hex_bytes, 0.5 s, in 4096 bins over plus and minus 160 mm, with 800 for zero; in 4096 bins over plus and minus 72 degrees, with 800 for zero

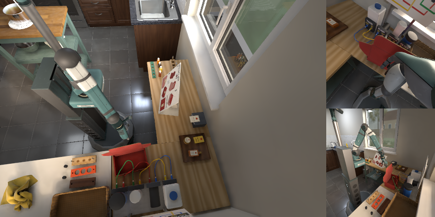R -181 1027 318, 14 89 43, 13 42 -90, 47, tips 15 4 123, 15 89 124, 6 44 74. Base. Camera 2037, 6 89 44, 100 -6 0

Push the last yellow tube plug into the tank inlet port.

9307BF29E7FA8E195682D800800800800800800800800800800800800
